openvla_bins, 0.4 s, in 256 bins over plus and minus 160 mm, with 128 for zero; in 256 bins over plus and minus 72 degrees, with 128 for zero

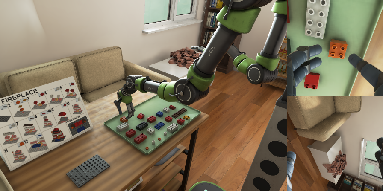R 362 -257 1453, -47 5 88, -30 -95 -10, 126, tips 0 -75 146, 12 74 147, -12 74 147. L -107 106 1211, -4 87 49, -79 -33 52, 43, tips 0 31 146, 12 -29 147, -12 -29 147. Base. Camera 751, 4 -87 -50

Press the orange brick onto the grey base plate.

128 128 128 128 128 128 255 128 128 128 128 128 128 128 128 128 124 143 139 128 128 128 61 128 121 128 128 135 128 128 135 128 128 128 128
